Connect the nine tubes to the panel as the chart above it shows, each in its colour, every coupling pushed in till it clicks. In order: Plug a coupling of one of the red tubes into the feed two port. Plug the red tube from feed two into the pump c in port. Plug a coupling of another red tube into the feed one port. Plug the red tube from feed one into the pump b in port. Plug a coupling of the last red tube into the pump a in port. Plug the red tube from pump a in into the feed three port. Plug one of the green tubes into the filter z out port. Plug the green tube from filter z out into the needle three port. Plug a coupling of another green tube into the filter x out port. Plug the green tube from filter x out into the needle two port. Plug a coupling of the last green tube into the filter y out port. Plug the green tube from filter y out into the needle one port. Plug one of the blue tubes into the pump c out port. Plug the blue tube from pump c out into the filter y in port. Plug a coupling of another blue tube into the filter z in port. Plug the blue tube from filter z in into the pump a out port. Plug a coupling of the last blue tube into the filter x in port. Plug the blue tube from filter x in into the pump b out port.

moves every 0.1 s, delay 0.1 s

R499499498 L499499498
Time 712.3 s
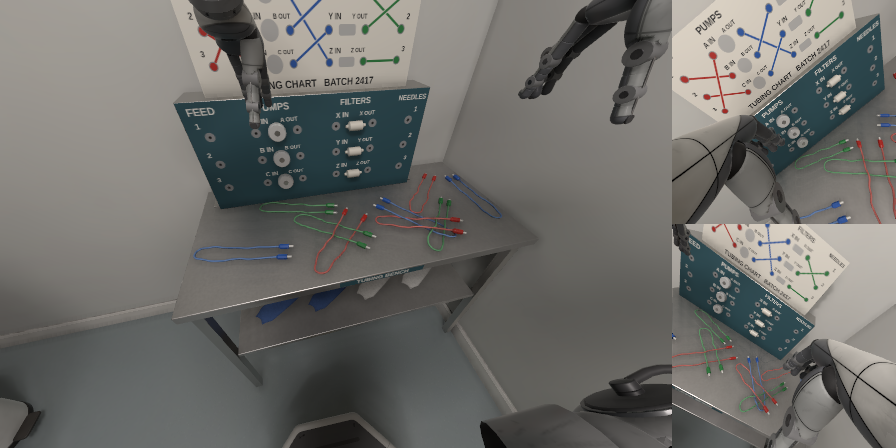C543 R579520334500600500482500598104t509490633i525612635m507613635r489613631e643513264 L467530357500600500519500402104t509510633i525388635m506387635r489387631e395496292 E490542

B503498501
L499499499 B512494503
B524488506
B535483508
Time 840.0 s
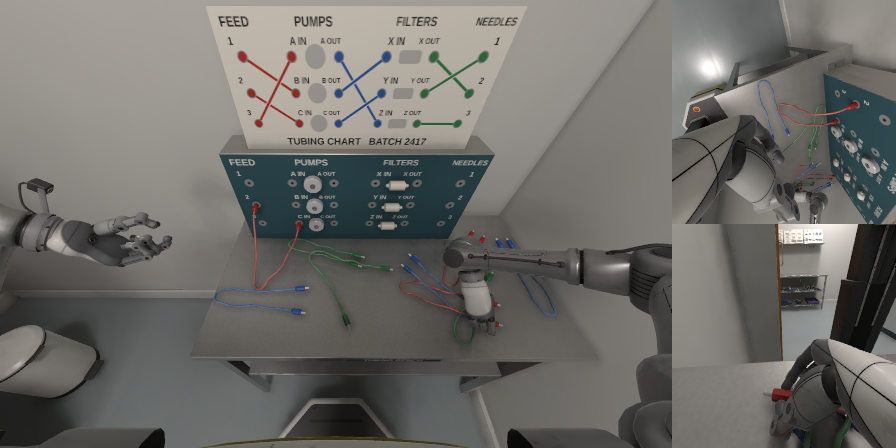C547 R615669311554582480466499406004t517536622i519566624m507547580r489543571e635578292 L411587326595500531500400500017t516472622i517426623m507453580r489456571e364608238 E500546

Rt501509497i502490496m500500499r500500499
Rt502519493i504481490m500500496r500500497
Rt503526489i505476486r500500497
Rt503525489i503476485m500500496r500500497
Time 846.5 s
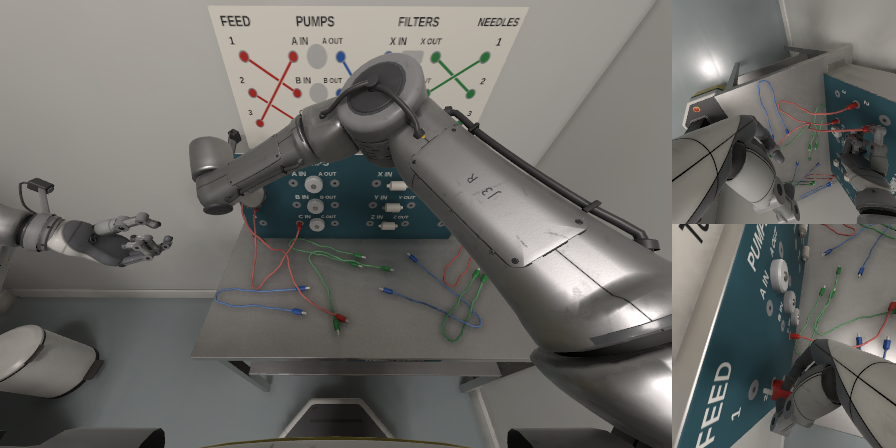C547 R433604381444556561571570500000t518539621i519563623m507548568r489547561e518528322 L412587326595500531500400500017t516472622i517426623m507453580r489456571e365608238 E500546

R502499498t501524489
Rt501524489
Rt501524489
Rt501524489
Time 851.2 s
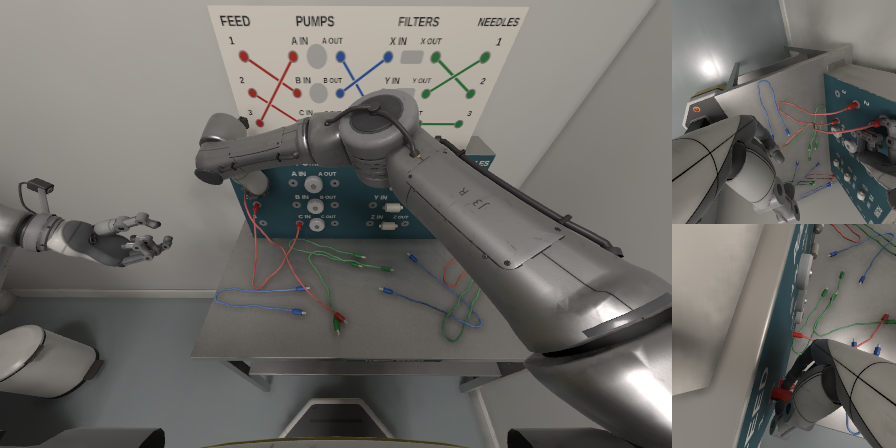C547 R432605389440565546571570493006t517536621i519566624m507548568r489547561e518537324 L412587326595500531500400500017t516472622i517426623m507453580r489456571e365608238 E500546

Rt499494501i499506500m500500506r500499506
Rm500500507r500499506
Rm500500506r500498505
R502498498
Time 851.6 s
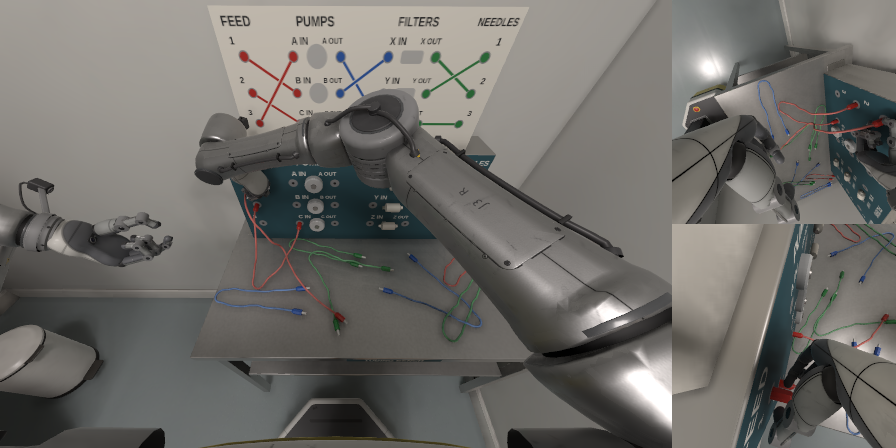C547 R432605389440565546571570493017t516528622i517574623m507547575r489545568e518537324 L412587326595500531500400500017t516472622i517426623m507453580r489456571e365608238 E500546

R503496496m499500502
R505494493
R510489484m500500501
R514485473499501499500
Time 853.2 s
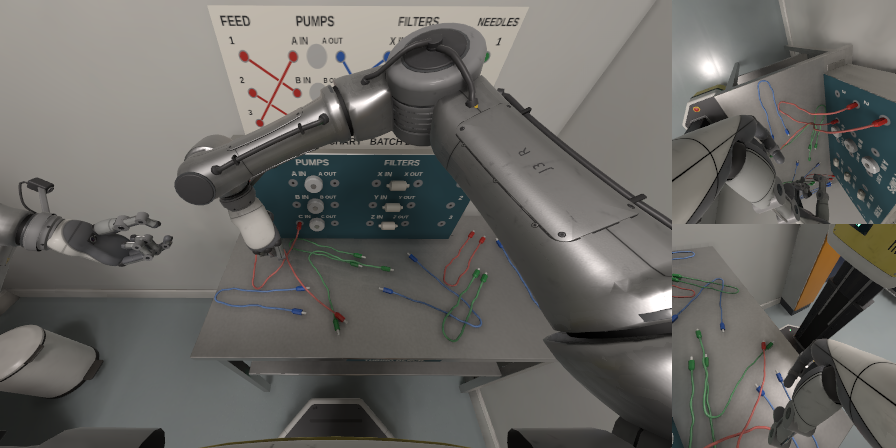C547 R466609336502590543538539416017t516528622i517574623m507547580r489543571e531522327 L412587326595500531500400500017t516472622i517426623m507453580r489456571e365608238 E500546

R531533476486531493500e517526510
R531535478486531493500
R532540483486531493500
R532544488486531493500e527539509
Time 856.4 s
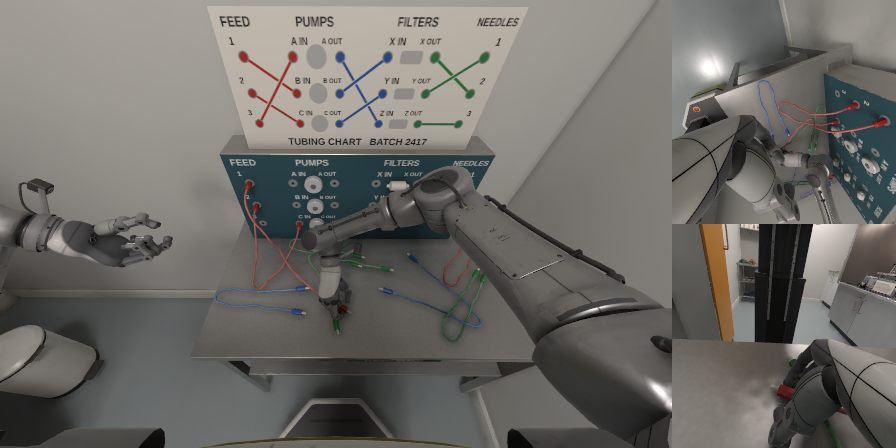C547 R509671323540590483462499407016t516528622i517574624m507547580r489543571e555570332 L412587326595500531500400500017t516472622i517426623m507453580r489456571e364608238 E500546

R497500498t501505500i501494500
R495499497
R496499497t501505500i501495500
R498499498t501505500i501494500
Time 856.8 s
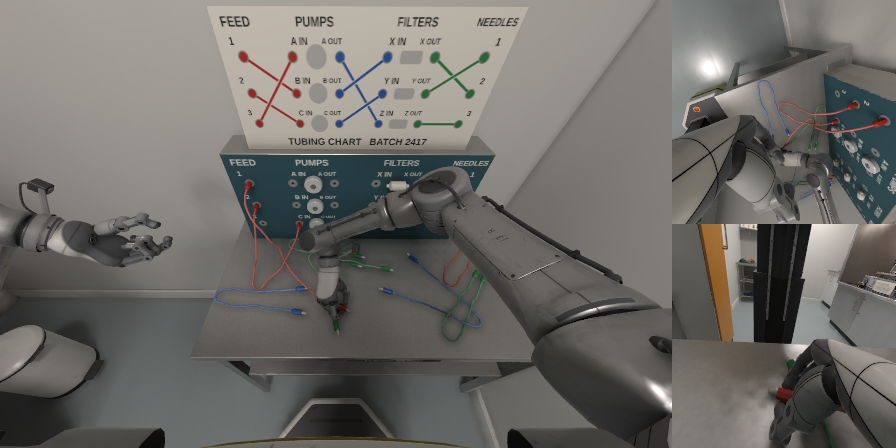C547 R507671322540590483462499407009t517532622i518569624m507547580r489543571e554570332 L412587326595500531500400500017t516472622i517426623m507453580r489456571e364608238 E500546

Rt501505500
Rt501505500i500495500
Rt500505498i500494497
Rt502515495i503484492m500500497r500501498
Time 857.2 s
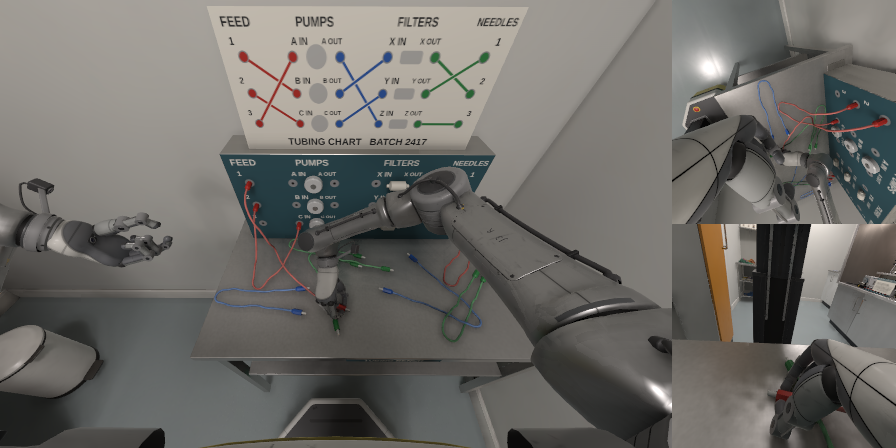C547 R507671322540590483462499407003t517536622i518564625m507547580r489543571e553570332 L412587326595500531500400500017t516472622i517426623m507453580r489456571e364608238 E500546

Rt503524489i505476485r500500497
Rt503526488i505475484m500500496r500500497
Rt503526489m500500497r500500497
Rt503525489m500500497r500500497
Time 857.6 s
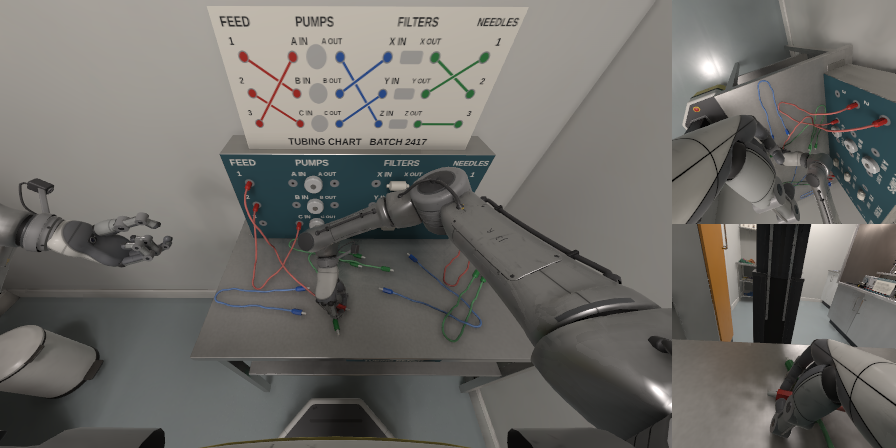C547 R507671322540590483462499407001t518538621i519563623m507547576r489544568e553570332 L412587326595500531500400500017t516472622i517426623m507453580r489456571e364608238 E500546

Rt503525489i505476485m500500497r500500497
Rt503525489m500500497r500501497
Rt503525489m500500497r500501497
Rt503525489m500500497r500501497
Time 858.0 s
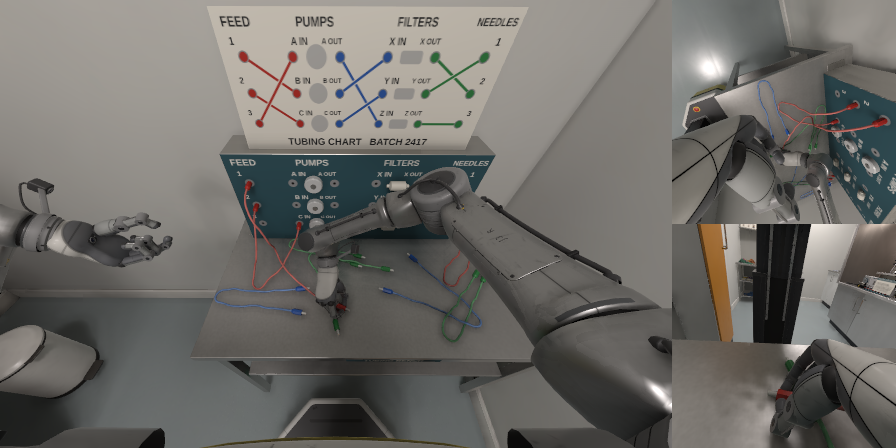C547 R507671322540590483462499407001t518538622i519563623m507547572r489544564e553570332 L412587326595500531500400500017t516472622i517426623m507453580r489456571e364608238 E500546

Rt503525489m500500497
Rt502525489m500501497r500501498
Rt502525489
Rt502525489r500501499
Rt502525489
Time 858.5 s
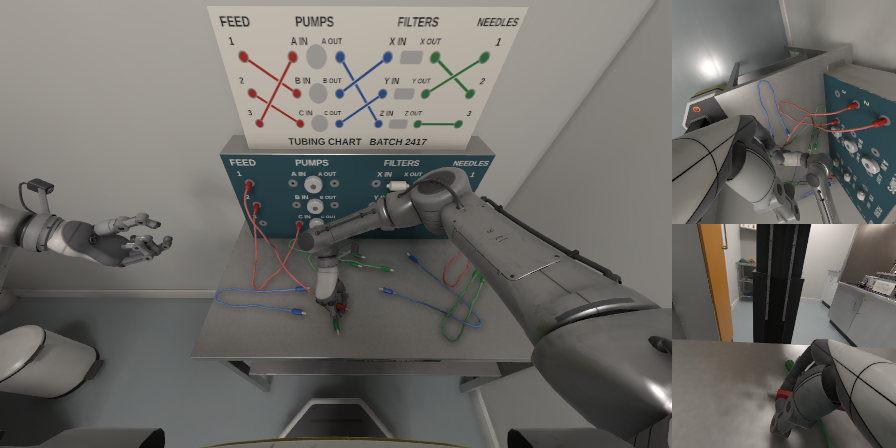C547 R507671322540590483462499407002t518538622i519563623m507548568r489546560e553570332 L412587326595500531500400500017t516472622i517426623m507453580r489456571e364608238 E500546

Rt502525489
Rt502525489
Rt502525489
Rt501514495i503486493
Rt500501500i500498500
Rt500499500i499500500
Ri499500500
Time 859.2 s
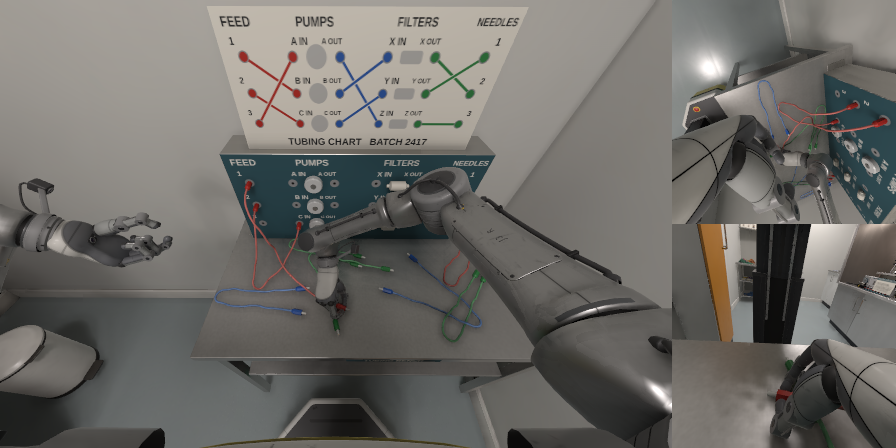C547 R507671322540590483462499407004t517536622i519564624m507548568r489546560e553570332 L412587326595500531500400500017t516472622i517426623m507453580r489456571e364608238 E500546

Rt500500499i500500499
Ri500501499
Rt500497500i500504499
Rt499495500i499506499m500499505r500498505
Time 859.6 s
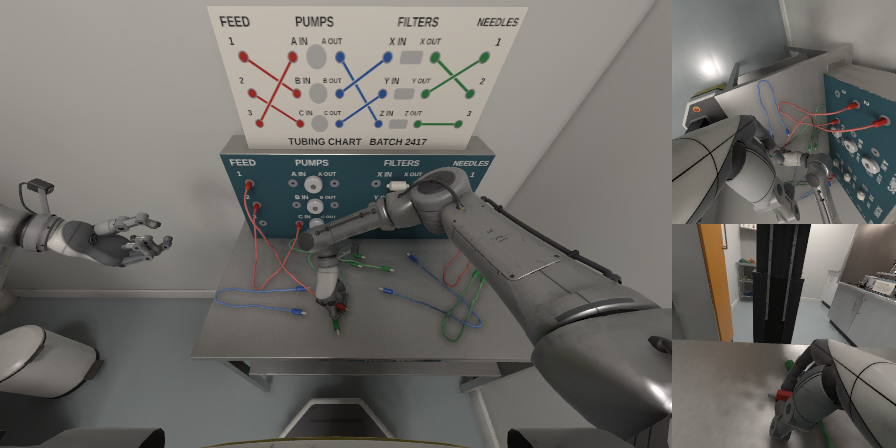C547 R507671322540590483462499407007t517535622i518566623m507548568r489546560e553570332 L412587326595500531500400500017t516472622i517426623m507453580r489456571e364608238 E500546

Ri499505500m500499506r500497507
Rt500498500i500502500m500500507r500497507
R499499500m500500507r500499506
R496499501m500500506
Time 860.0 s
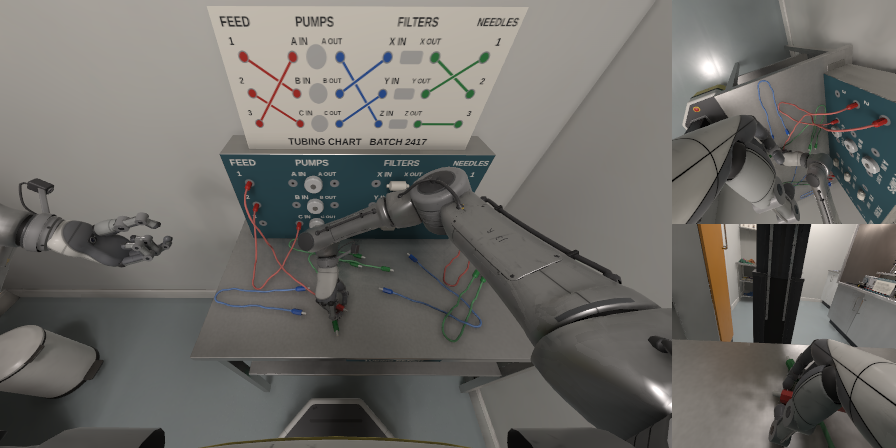C547 R507671322540590483462499407012t516531622i518571623m507548575r489543568e553570332 L412587326595500531500400500017t516472622i517426623m507453580r489456571e364608238 E500546

R495499501
R497499500r500501501
hold
R501500499r500500501
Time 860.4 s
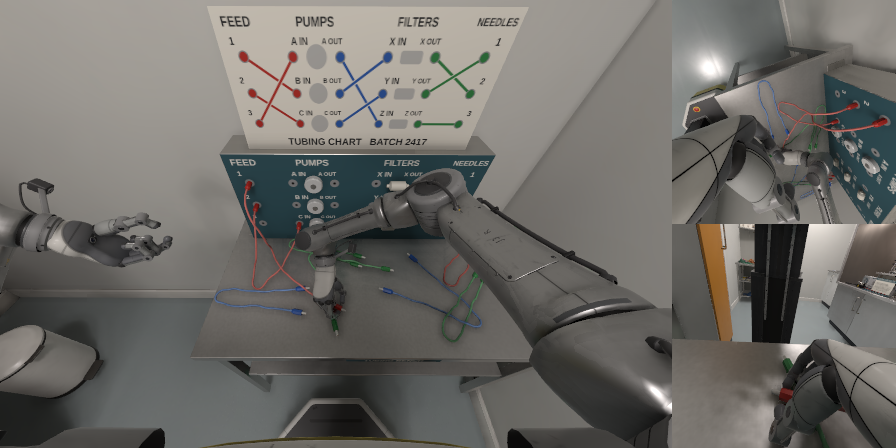C547 R505671323540590483462499407012t516531622i518571623m507547580r489543571e552571331 L412587326595500531500400500017t516472622i517426623m507453580r489456571e365608238 E500546

hold
hold
Rt500502501i500498501
Rt501504501i500496501
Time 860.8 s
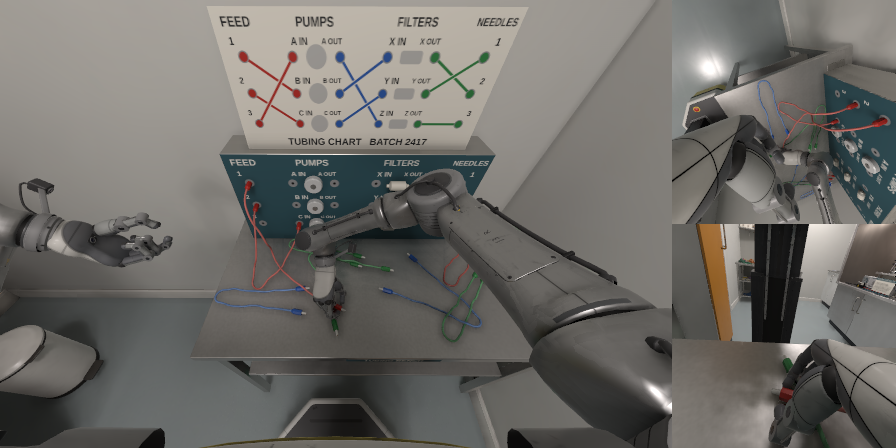C547 R505671323540590483462499407012t516531622i518571623m507547580r489543572e552571331 L412587326595500531500400500017t516472622i517426623m507453580r489456571e364608238 E500546

Rt501504500i500495500
Rt501505500i501494500
Rt501505500i501494500
Rt501505500i500497500
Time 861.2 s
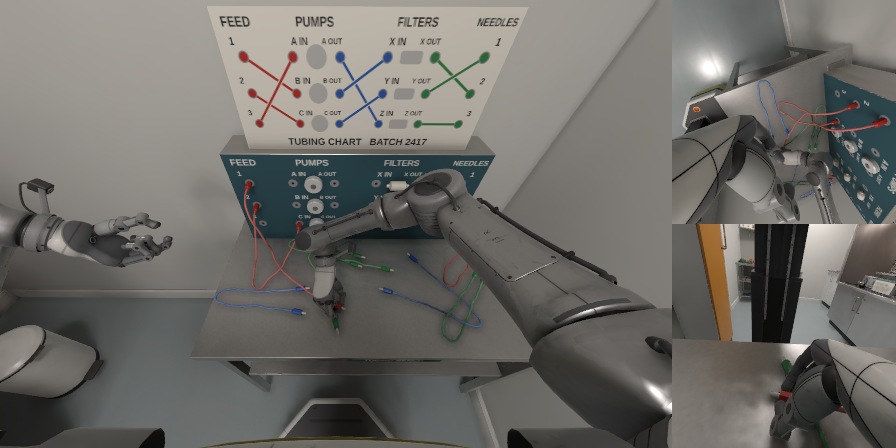C547 R505671323540590483462499407005t517536622i519565624m507547580r489543572e552571331 L412587326595500531500400500017t516472622i517426623m507453580r489456571e364608238 E500546

Rt501509497i501490495m500500499r500500499
Rt502519492i504481489m500500497r500500497
Rt503527487i506473483m500500496
Rt503526488r500500497
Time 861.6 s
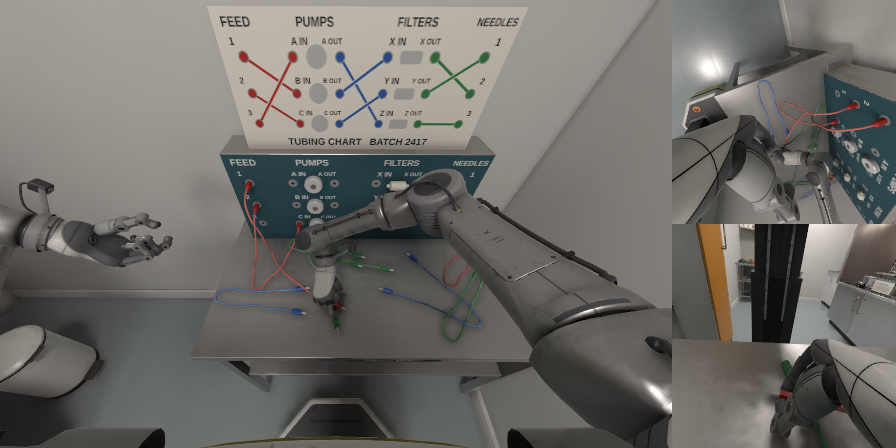C547 R505671323540590483462499407002t518538622i519564624m507547578r489543570e552571331 L412587326595500531500400500017t516472622i517426623m507453580r489456571e364608238 E500546

Rt503526489m500500497r500500497
Rt503525489m500500497r500500497
Rt503525489m500500497r500500497
Rt503526489m500500497r500501497
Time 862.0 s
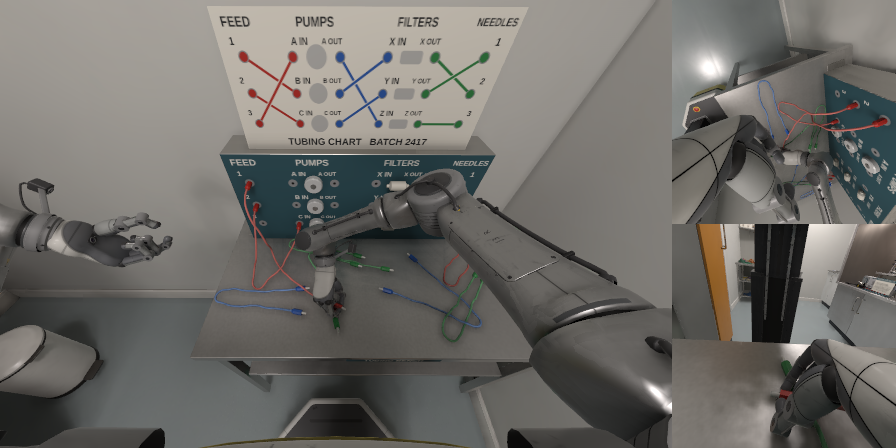C547 R505671323540590483462499407001t518538622i519563623m507547573r489543566e552571331 L412587326595500531500400500017t516472622i517426623m507453580r489456571e364608238 E500546

Rt503526489m500500497r500501497
Rt503525489m500500497r500501497
Rt502522490i504478487m500500499r500500499
Rt500510496i502490494m500499504r500499503
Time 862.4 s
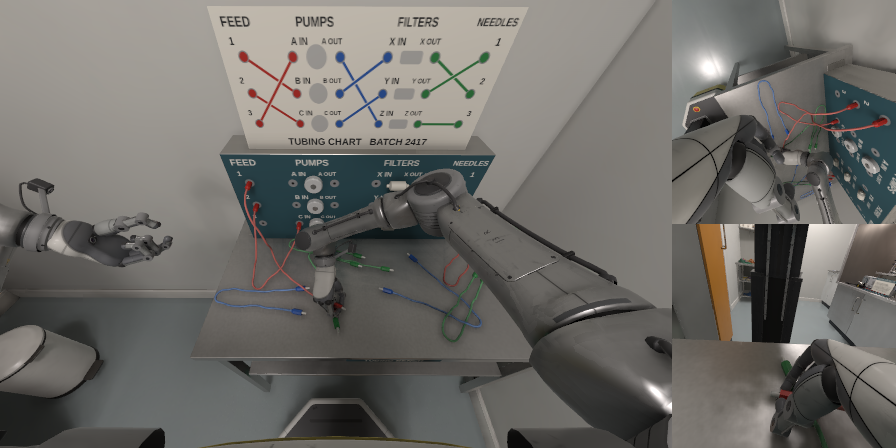C547 R505671323540590483462499407001t518538622i519563624m507548570r489544562e552571331 L412587326595500531500400500017t516472622i517426623m507453580r489456571e364608238 E500546

Rt499495500i499505499m499499508r500500507
Rt498490501i498510500m499500509r500500508
Rt498489501i498511501m500500503r500500506
Ri498509501m500500503
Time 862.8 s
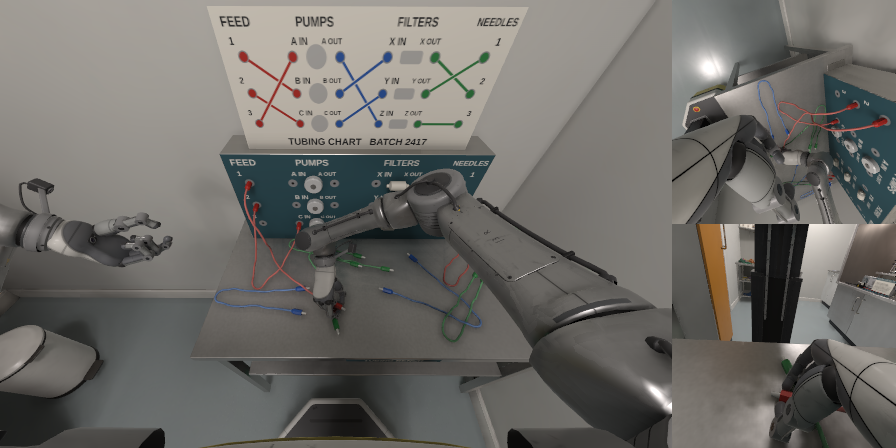C547 R505671323540590483462499407011t517531622i518570623m507547578r489544570e552571331 L412587326595500531500400500017t516472622i517426623m507453580r489456571e364608238 E500546

Rt500497500i499506500m500500502
Ri500501500
Rt500499500i500498500
Ri500497500
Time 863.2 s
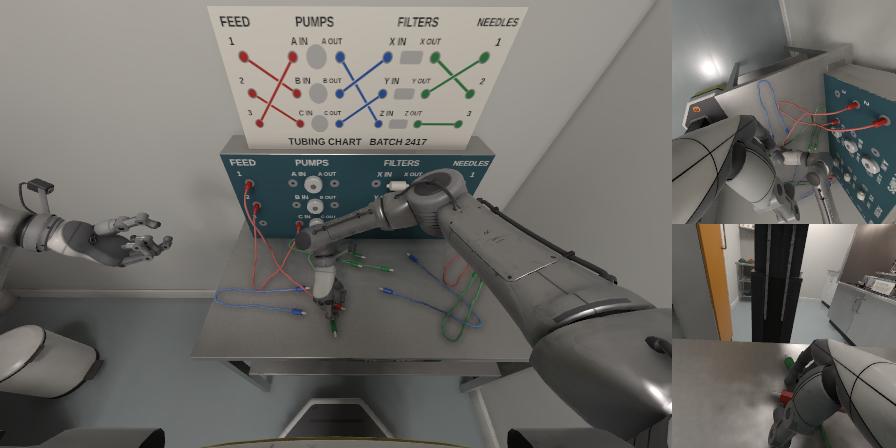C547 R505671323540590483462499407018t516527622i517577624m507547580r489544571e552571331 L412587326595500531500400500017t516472622i517426623m507453580r489456571e364608238 E500546

R501497499t500501500i500499500
R501493499t500501500i500499500
R499488499i500499500e498490502
R497483498500501500500
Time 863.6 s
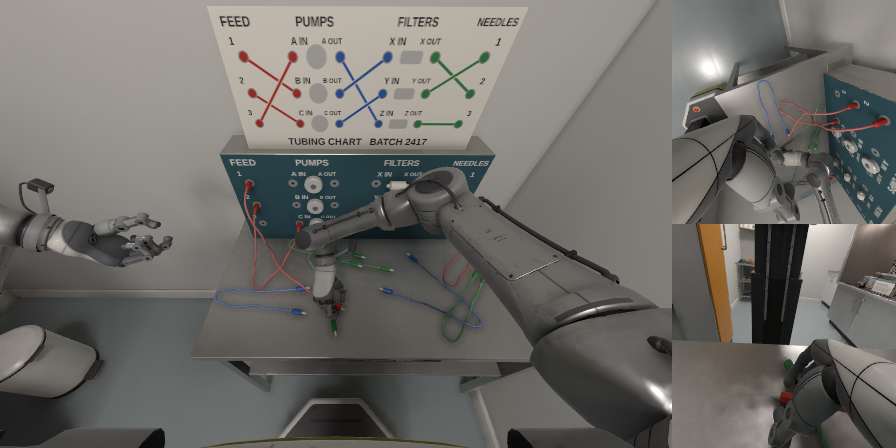C547 R505669323540590483462499407017t516528622i517575624m507547580r489544571e552570331 L412587326595500531500400500017t516472622i517426623m507453580r489456571e364608238 E500546

R492481498500505500500
R486482498500509500500
R483485497500511500500
R485488498500510500500
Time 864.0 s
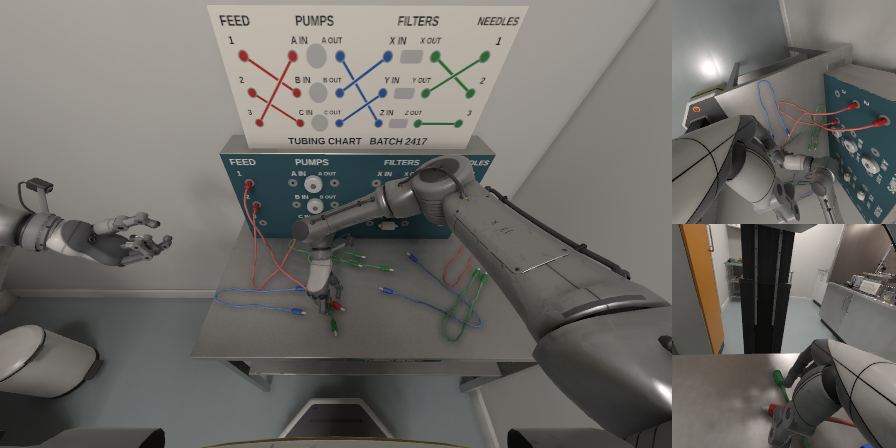C547 R500662322539590480454500411016t516528622i517574624m507547580r489544571e553565333 L412587326595500531500400500017t516472622i517426623m507453580r489456571e364608238 E500546

R491493498500506500500
R496496499
Re495500500
hold
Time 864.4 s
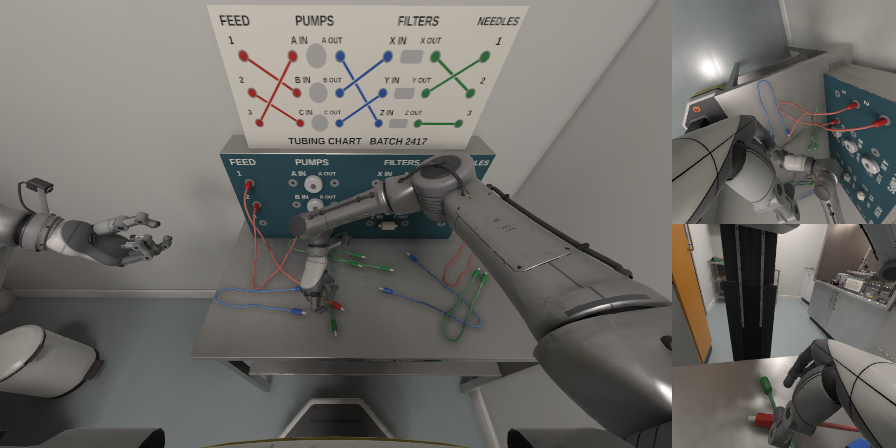C547 R496659322537590477448500415016t516528622i517574624m507547580r489544571e553563333 L412587326595500531500400500017t516472622i517426623m507453580r489456571e364608238 E500546

hold
hold
R506504501500497500500
R512509503500494500500
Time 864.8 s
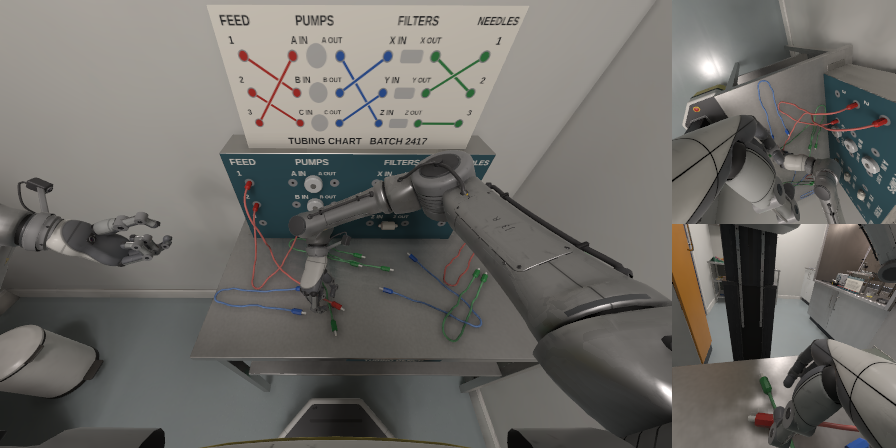C547 R496659322538590477448500414016t516528622i517574624m507547580r489544571e552563333 L412587326595500531500400500017t516472622i517426623m507453580r489456571e364608238 E500546

R514515504500492499500
R514519504500491499500
R509520502500494499500e490516495
R504516501e490513496
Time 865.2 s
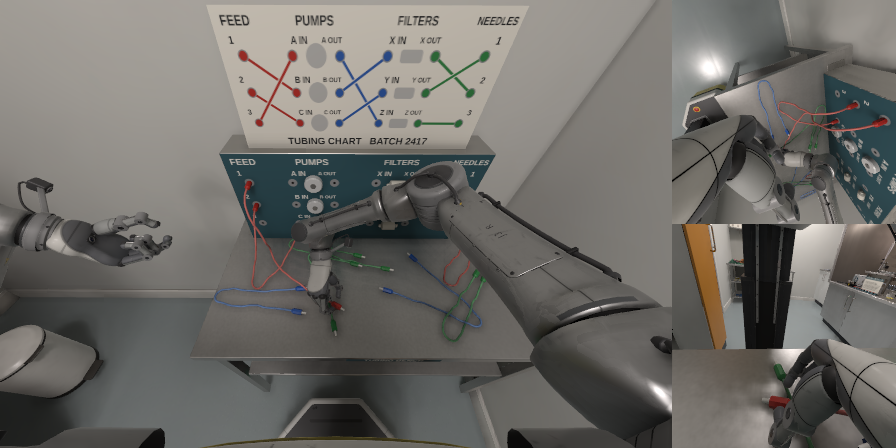C547 R502666324541589481458500409016t516528622i517574624m507547580r489544571e551568332 L412587326595500531500400500017t516472622i517426623m507453580r489456571e364608238 E500546

R501511499e492510497
R501507499
R501504499
hold
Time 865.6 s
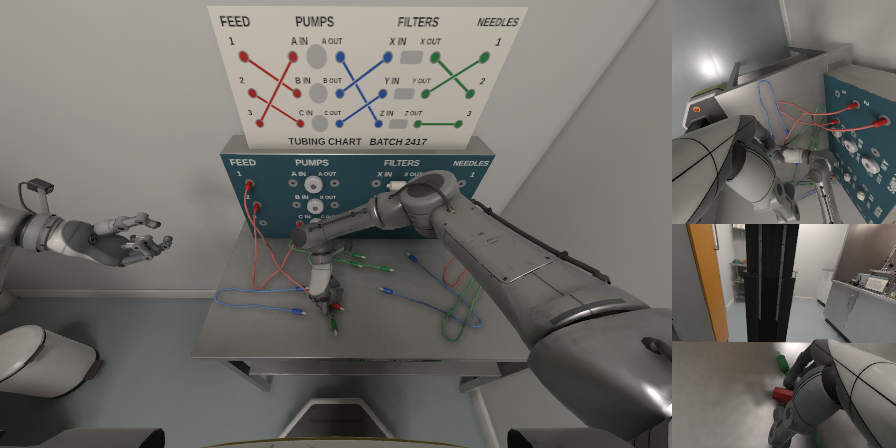C546 R502670324541589481459500409016t516528622i518574623m507547580r489544571e549572331 L412587326595500531500400500017t516472622i517426623m507453580r489456571e364608238 E500546

hold
Rt500502500i499500501
R501502498t501505500i500496501
hold
R501502498t501505500i500496501
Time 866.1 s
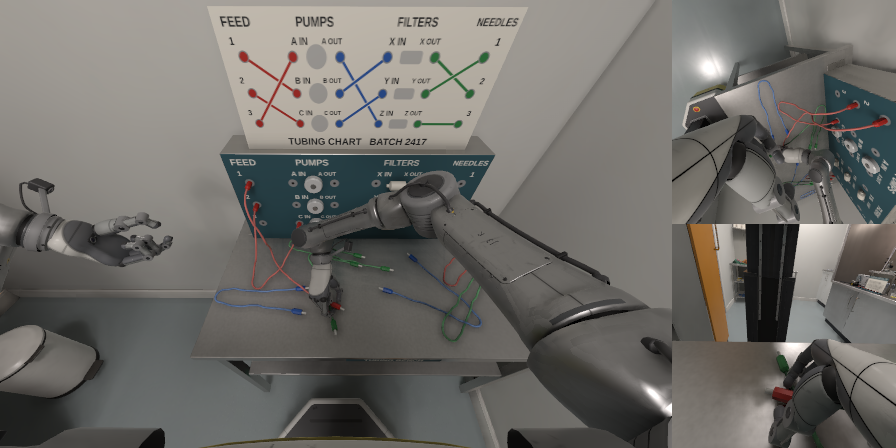C546 R502670324541589481459499409014t516530622i518572623m507547580r489544571e549572331 L412587326595500531500400500017t516472622i517426623m507453580r489456571e364608239 E500546

Rt501505500i500501500
Rt501505500i499502500
Rt501505500
Rt501505500
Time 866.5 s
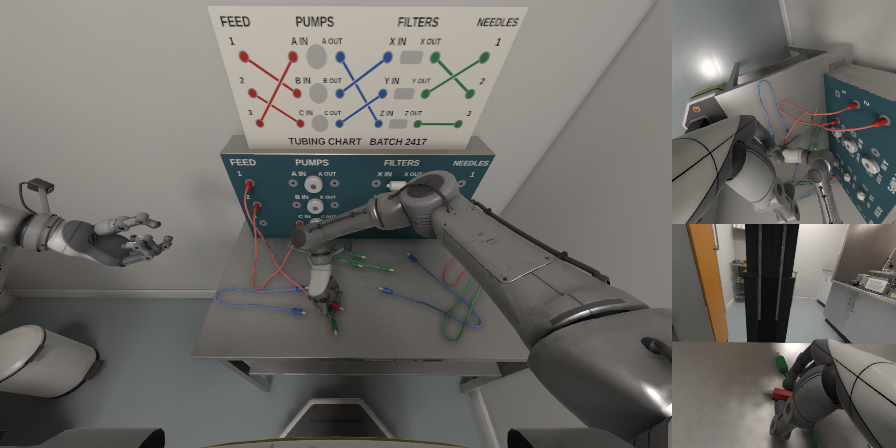C546 R501670324541589481459499409007t517536622i518571623m507547580r489544571e549572331 L412587326595500531500400500017t516472622i517426623m507453580r489456571e364608239 E500546

Rt501505500i499502501
Rt501505500
Rt501505500
Rt501508496i501493498m500500498r500500499
